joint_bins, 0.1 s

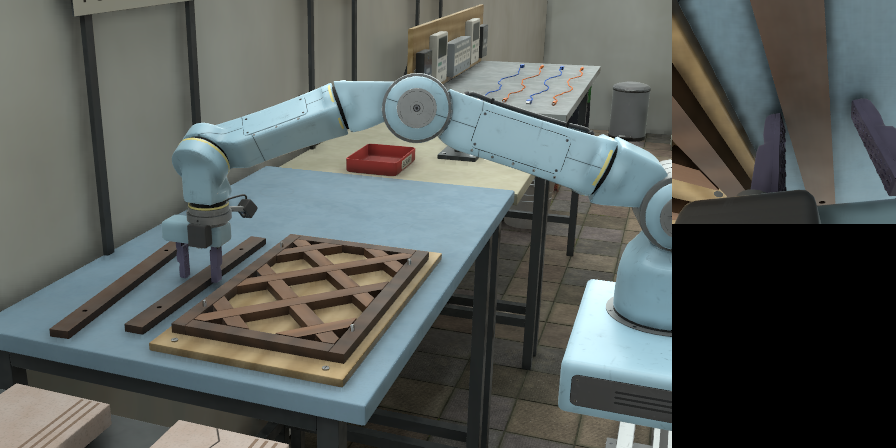R joints -12 65 13 45 -37 84 -93, 732 198 18, 0 -1 -100, 100 1 0, 46. Torso joints 477. Base. Camera 76 1297 530, 35 -88 -32, -93 -37 -1

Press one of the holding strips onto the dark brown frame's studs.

128 128 128 128 128 128 128 164 128 128 128 128
